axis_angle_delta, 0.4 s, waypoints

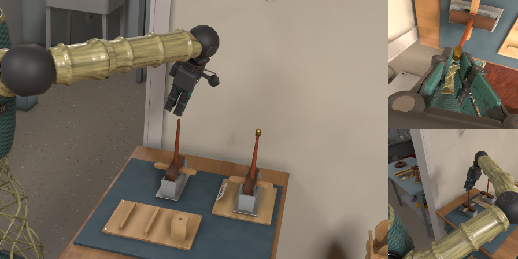R 686 183 279, -35 14 -93, 8 -98 -18, 15. Camera 1368 -1217 959, -36 82 -43, 89 44 8

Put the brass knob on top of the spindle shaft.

position: 0.0 0.0 -0.9; gripper: 0.0
